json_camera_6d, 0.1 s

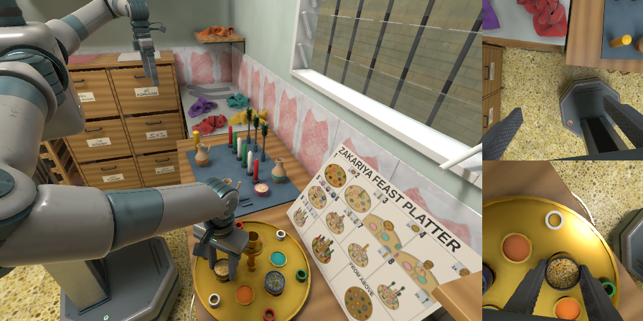R -49 290 635, 0 82 57, -87 -28 40, 51. L -399 -366 1063, 0 82 57, 51 49 -70, 128. Base. Camera 633, 0 -82 -57
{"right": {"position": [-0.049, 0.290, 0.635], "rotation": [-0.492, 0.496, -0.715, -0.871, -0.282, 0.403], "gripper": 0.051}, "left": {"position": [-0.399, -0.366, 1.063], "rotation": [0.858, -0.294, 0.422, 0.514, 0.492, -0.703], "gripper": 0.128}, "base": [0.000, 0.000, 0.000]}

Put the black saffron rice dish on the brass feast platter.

{"right": {"position": [-0.049, 0.292, 0.637], "rotation": [-0.492, 0.503, -0.711, -0.871, -0.281, 0.404], "gripper": 0.041}, "left": {"position": [-0.399, -0.366, 1.063], "rotation": [0.858, -0.294, 0.422, 0.514, 0.490, -0.704], "gripper": 0.128}, "base": [0.000, 0.000, 0.000]}
